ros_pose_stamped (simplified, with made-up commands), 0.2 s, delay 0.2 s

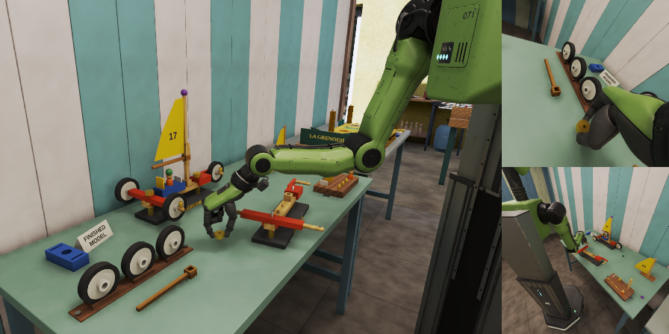R 562 -193 59, -1 0 -100, 99 -10 -1, 10, tips 15 28 124, 15 63 126, 7 44 64, -10 42 57. Base. Camera 660 579 493, -21 -93 -31, -98 21 3
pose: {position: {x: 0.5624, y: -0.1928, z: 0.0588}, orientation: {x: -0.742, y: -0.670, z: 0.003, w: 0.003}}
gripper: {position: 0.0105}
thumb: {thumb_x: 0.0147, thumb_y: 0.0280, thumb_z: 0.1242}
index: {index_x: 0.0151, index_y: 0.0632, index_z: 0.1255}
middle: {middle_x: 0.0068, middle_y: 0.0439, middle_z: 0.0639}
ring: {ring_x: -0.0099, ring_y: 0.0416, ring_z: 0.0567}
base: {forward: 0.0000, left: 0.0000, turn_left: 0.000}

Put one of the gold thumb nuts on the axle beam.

pose: {position: {x: 0.5274, y: -0.2375, z: 0.1235}, orientation: {x: -0.800, y: -0.599, z: 0.019, w: 0.024}}
gripper: {position: 0.0000}
thumb: {thumb_x: 0.0169, thumb_y: 0.0490, thumb_z: 0.1175}
index: {index_x: 0.0184, index_y: 0.0428, index_z: 0.1183}
middle: {middle_x: 0.0068, middle_y: 0.0449, middle_z: 0.0622}
ring: {ring_x: -0.0099, ring_y: 0.0425, ring_z: 0.0559}
